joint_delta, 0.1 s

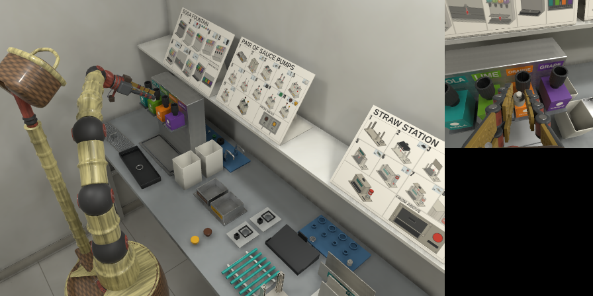R joints -63 7 35 55 -53 72 85, 532 525 411, 78 -14 -61, -17 -99 1, 19. Torso joints 155. Base. Camera -139 -897 1398, 46 60 -65, 78 -62 -2

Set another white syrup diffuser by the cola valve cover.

R480588459426506507474497 B500500500
